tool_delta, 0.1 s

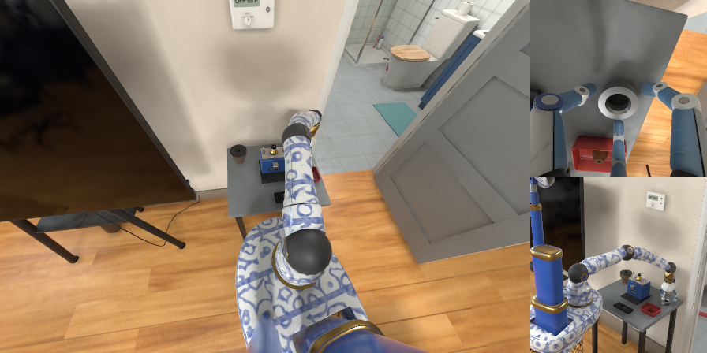R 232 790 701, 0 100 0, 98 0 -21, 73, tips 0 -44 146, 39 22 146, -39 22 147. Base. Camera 1477, 0 83 56, 100 0 0

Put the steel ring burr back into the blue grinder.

R500500502500500500501t500500500i500500500m500500500 B500500500
